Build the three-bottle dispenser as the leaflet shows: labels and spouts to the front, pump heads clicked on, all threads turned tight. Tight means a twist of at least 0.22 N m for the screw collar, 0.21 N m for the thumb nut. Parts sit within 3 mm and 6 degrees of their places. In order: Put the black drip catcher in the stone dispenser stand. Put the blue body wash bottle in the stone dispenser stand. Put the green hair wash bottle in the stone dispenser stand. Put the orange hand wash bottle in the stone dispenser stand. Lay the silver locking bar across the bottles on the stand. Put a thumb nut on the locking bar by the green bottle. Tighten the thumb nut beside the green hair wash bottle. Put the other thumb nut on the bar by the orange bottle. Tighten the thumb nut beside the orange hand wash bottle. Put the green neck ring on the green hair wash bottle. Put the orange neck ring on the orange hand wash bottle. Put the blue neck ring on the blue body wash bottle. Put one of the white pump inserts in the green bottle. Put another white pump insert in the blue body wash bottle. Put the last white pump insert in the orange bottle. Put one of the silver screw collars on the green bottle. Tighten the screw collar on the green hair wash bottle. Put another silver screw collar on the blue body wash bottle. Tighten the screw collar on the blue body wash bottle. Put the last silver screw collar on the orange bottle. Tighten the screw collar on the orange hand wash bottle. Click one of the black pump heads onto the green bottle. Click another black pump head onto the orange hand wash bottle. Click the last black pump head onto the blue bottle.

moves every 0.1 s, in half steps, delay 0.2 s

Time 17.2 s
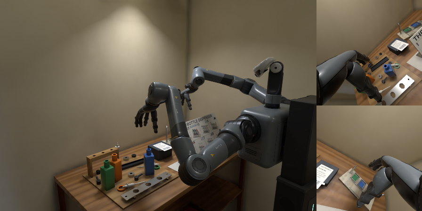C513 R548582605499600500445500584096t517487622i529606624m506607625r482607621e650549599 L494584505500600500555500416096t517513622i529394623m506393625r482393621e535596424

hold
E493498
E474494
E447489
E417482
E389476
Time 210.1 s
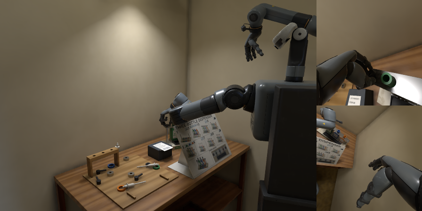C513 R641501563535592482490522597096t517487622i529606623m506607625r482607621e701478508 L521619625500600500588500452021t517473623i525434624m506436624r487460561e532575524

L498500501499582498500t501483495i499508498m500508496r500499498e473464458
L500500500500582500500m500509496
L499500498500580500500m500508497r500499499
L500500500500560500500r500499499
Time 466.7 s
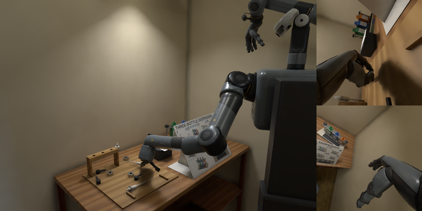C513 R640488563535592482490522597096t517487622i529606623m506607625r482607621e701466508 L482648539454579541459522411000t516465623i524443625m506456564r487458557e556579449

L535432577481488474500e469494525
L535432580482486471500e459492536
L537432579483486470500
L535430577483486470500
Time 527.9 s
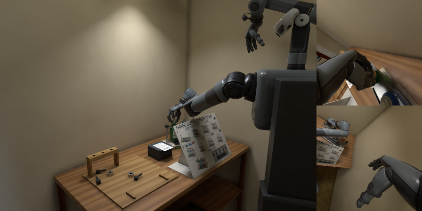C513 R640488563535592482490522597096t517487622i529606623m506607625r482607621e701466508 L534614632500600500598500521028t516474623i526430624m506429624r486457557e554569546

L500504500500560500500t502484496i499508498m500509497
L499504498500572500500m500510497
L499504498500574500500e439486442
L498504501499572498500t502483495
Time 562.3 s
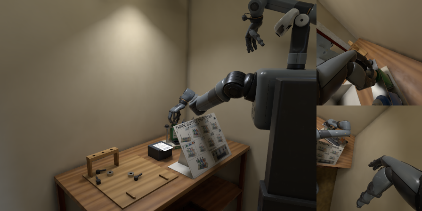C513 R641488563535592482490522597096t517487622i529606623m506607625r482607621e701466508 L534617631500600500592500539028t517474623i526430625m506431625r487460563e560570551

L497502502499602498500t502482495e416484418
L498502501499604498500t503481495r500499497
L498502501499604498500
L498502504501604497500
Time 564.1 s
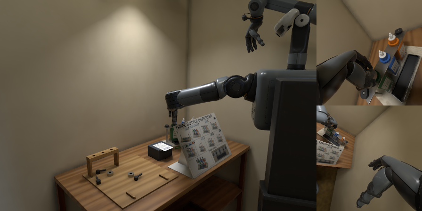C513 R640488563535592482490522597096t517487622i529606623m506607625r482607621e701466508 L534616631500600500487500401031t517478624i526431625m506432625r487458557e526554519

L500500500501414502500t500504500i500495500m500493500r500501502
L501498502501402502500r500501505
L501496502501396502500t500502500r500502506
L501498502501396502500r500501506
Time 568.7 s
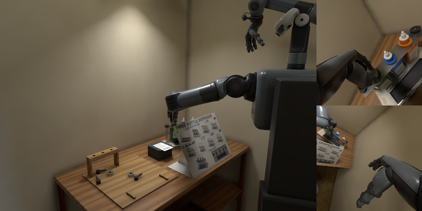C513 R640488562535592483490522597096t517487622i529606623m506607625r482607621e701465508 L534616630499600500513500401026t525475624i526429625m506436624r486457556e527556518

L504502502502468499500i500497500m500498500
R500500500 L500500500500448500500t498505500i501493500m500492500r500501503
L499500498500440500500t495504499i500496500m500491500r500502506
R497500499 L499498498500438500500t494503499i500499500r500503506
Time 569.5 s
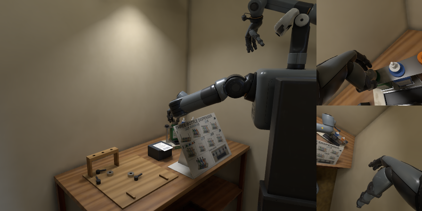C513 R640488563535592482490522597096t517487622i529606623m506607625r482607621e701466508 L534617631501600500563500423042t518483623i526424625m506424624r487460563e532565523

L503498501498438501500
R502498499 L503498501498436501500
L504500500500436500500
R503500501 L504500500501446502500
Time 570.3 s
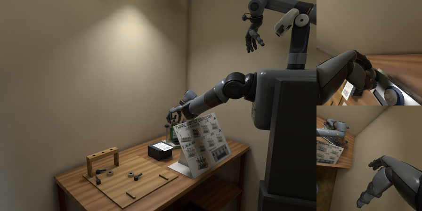C513 R641488563535592482490522597096t517487622i529606623m506607625r482607621e701466508 L534617631500600500600500497041t517482623i526424625m506424624r487460567e549572540

Lt500497500i500504500m500503500
Lt500495500i500505500m500504500
Li500505500m500504500
Lt500496500i500505500m500504500
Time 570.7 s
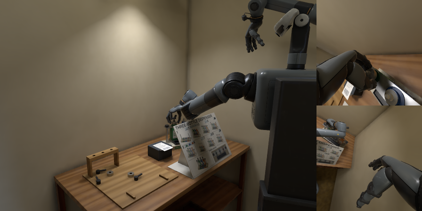C513 R640488563535592482490522597096t517487622i529606623m506607625r482607621e701466508 L534617631500600500600500497040t517481623i526425625m506425624r487460567e549572540

Lt500496500i500503500m500504500
Li500500499m500499500
Lt500491498i500505499m500504499r500500499
Lt502478493i499513497m500510496r500500497
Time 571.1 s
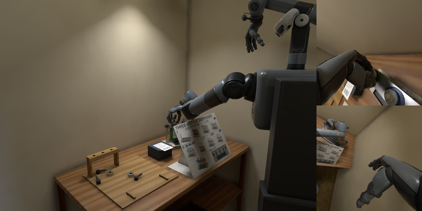C513 R640488563535592482490522597096t517487622i529606623m506607625r482607621e701466508 L534617631499600500600501497031t517477624i526430625m506430625r487460567e549572540

Lt503466487i498519495m500517494
Li498519494m500517493r500500497
L500498500500510500500t503475492i499515496m500513496r500500497
L498498501499542498500t503478493i499513496m500511496r500500497e462490467
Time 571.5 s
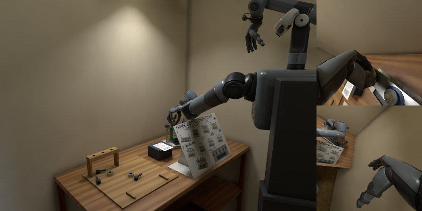C513 R640488563535592482490522597096t517487622i529606623m506607625r482607621e701466508 L534617631500600500600500497027t516474623i526431625m506431624r487459564e549572540

L497498499499560498500t503475491i499515496m500512495r500500497
L500498500500540500500t502471489i499516495m500513495r500500497
Lt499467487i499518495m500513495
L502498506500504500500t497467487i498519494r500499498
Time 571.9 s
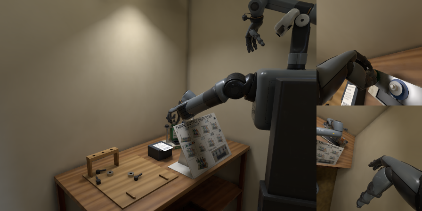C513 R640488563535592482490522597096t517487622i529606623m506607625r482607621e701466508 L534617630500600499595500469026t522474623i526431624m506433624r487459560e543570534

hold
Lr500499499
Lt497478493i499513497m500509497
L502500506502500499500t499495499i500503499m500502499
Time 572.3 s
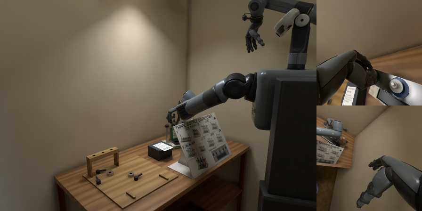C513 R640488563535592482490522597096t517487622i529606623m506607625r482607621e701466508 L534617630500600499595500467026t522474623i526431625m506432624r487459558e542570533

L502502506503496501500t500501500i500499500m500499500r500501501
L502502506501494502500t500501500i500499500m500498500
L502502503500492500500t500501500i500498500m500498500
L501502502500494500500t500502500i500497500m500499500
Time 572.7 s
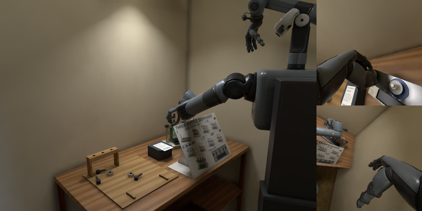C513 R640488562535592483490522597096t517487622i529606623m506607625r482607621e701466508 L534617631500600500595500470030t522476624i526430625m506430624r487459558e542570534

L500496500500496500500t499507500i501493500m500494500r500500502
L501482497t497507500m500492500r500500505
L501468497t496505500r500501506
L499458498m500498500r500500505
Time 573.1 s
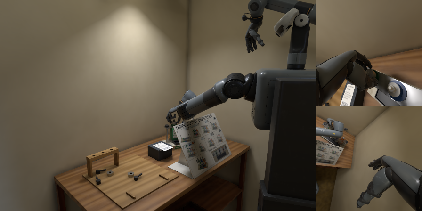C513 R641488563535592482490522597096t517487622i529606623m506607625r482607621e701466508 L535616632500600500597500474039t521480624i526425625m506425624r487459560e544571535

R499500498 L497454499t498501500m500501500r500500503
L500462500r500500502
L500474500
L500488500
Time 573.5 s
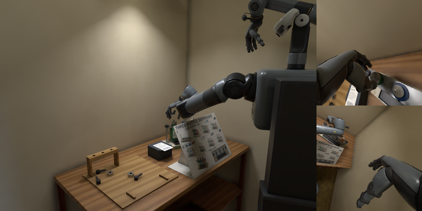C513 R640488563535592482490522597096t517487622i529606623m506607625r482607621e701466508 L534607631500600500596500474045t518484624i526422625m506422624r487460566e542569535

hold
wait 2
L498500497500498500500
L487502484499496498500e487494487
L474504467501494497500e473490470
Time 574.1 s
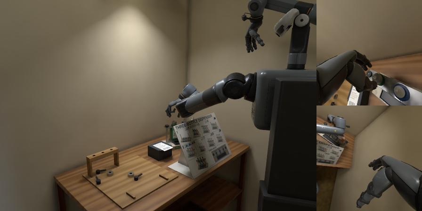C513 R640488563535592482490522597096t517487622i529606623m506607625r482607621e701466508 L534605631500600500597500474045t517484624i526422625m506422624r487460566e542568536

R502500499 L460502449501492497500e463490455
L453498438500492500500e459488443
L454492432500492500500e458482439
L461486432500492500500e461476440
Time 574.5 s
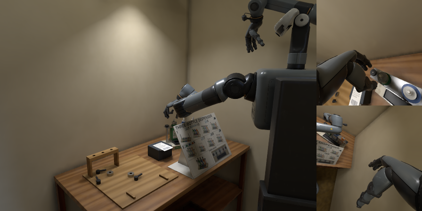C513 R640488563535592482490522597096t517487622i529606623m506607625r482607621e701466508 L529606625501600500598499478045t517484624i526422625m506422624r487460566e537566530

L471486440498494501500e466472448
L482488457498496501500e476476463
L491490475e486484478
L495494489
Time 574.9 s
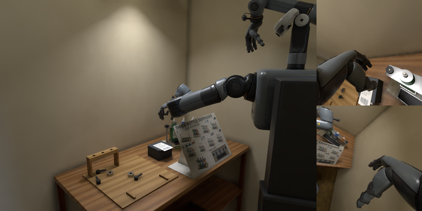C513 R640488563535592482490522597096t517487622i529606623m506607625r482607621e701466508 L520603610501600501599500483045t517484624i526422625m506422624r487460566e528561516

hold
hold
hold
L477506460500494500500t499501500i500499500m500499500
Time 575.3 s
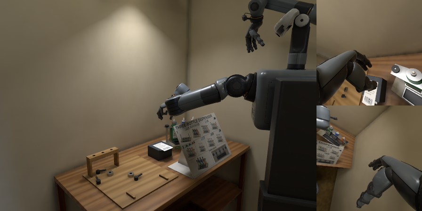C513 R641488563535592482490522597096t517487622i529606623m506607625r482607621e701466508 L519602607500600500599500484045t517484624i526422625m506422624r487460566e526559513

L453510423500490500500t499502500i500498500m500498500
R498498497 L442512407500490500500
L443512408500490500500e492500414
L444514410498490501500t500501500
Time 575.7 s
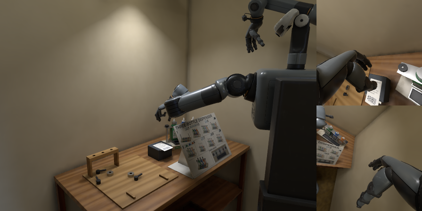C513 R641489564535592482490523597096t517487622i529606623m506607625r482607621e701466508 L514603599501600500599499488047t517485624i526422625m506421624r487460566e525560506

L445512412498490501500
L446512413498490501500
R503500501 L448514412498490501500e511498424
L447514410500490500500e513494428
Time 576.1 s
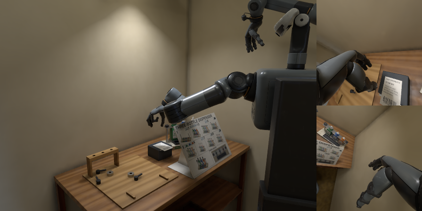C513 R640488563535592482490522597096t517487622i529606623m506607625r482607621e701466508 L501606579500600500600500495049t516486624i527421625m506420624r487460566e524561486

L445512412500488500500e517494430
L445512412500488500500e523500435
L448516412498490501500e537526443
L449520414498490501500e548548452
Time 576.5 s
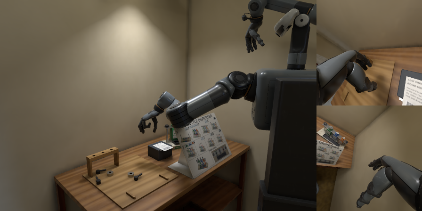C513 R640488563535592482490522597096t517487622i529606623m506607625r482607621e701466508 L489608560500600500600500503049t516486624i527421625m506420624r487460566e527560470

L449526414500490500500e545538459
L450534415500490500500e545536466
L451542417498490501500e539528472
L455556427498490501500e526514478
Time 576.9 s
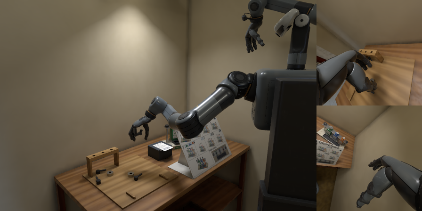C513 R640488563535592482490522597096t517487622i529606623m506607625r482607621e701466508 L477612541500600500599500511049t516486624i527421625m506420624r487460566e536567458

L460568435500490500500
L473582455500490500500
L485588474498490501500
L495576489499492503500
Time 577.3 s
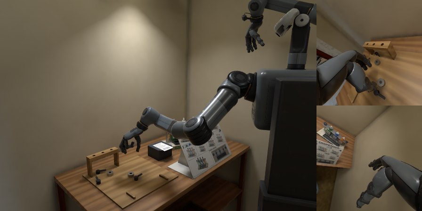C513 R640488563535592482490522597096t517487622i529606623m506607625r482607621e701466508 L467624524500600500598500518049t516486624i527421625m506420624r487460566e543571453

L501558497501496502500
L501532502
hold
hold
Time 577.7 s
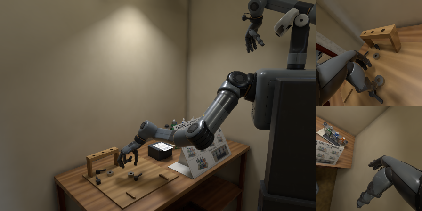C513 R640488563535592482490522597096t517487622i529606623m506607625r482607621e701466508 L465641520500600500597500524049t516486624i527421625m506420624r487460566e546577457

hold
hold
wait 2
L500498500
hold
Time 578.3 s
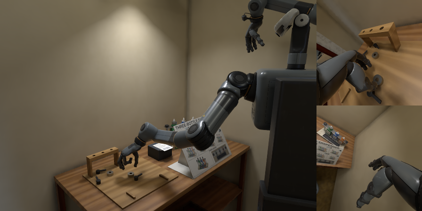C513 R640488563535592482490522597096t517487622i529606623m506607625r482607621e701466508 L465642520500600500597500524049t516486624i527421625m506420624r487460566e546578457

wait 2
L506512501
L510526501e502504503
L510534501
L507534500
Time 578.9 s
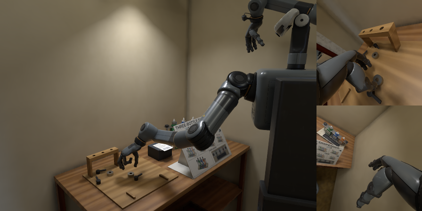C513 R640488563535592482490522597096t517487622i529606623m506607625r482607621e701466508 L465643520500600500597500524049t516486624i527421625m506420624r487460566e546578457

L504532500
L502528499
L500522500
L500518500
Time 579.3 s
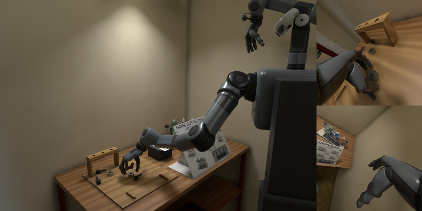C513 R640488563535592482490522597096t517487622i529606623m506607625r482607621e701466508 L467650520500600500597500524049t516486624i527421625m506420624r487460566e547580459

hold
hold
L500504500
L500506500
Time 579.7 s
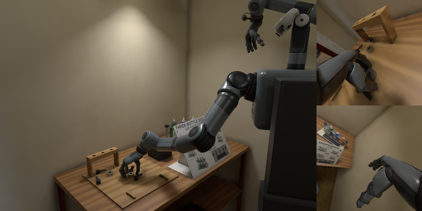C513 R640488563535592482490522597096t517487622i529606623m506607625r482607621e701466508 L467654520500600500597500524049t516486624i527420625m506420624r487460566e548581460

hold
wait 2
L500502500t500494500i499505500m500505500
L500498500t500489500i499511500m500511500
Lt501495500i500502500m500501500
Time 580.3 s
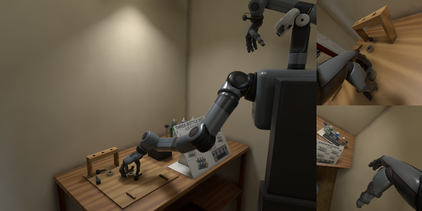C513 R641488563535592482490522597096t517487622i529606623m506607625r482607621e701466508 L467654520500600500597500524050t516486623i527420625m506420624r487460566e548581460

Lt501491498i500504499m500503499r500500498
Lt501487497i500506499m500506498r500500497
Lr500500497
Lm500505499r500500497
